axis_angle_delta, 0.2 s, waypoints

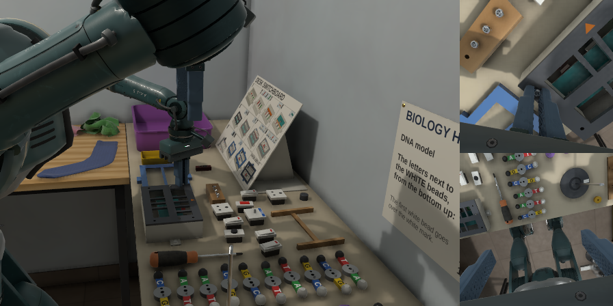R 348 -51 389, 0 0 -100, 0 -100 0, 110. L 395 366 65, 0 0 -100, -86 -51 0, 8. Base. Camera 244 -726 562, 24 91 -35, 97 -24 4

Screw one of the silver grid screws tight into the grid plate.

right position: 0.1 0.0 0.0
left position: 0.3 -0.1 -0.1; rotation: -0.01 -0.01 -1.00 29.0; gripper: 0.0
base: 0.0 0.0 0.0
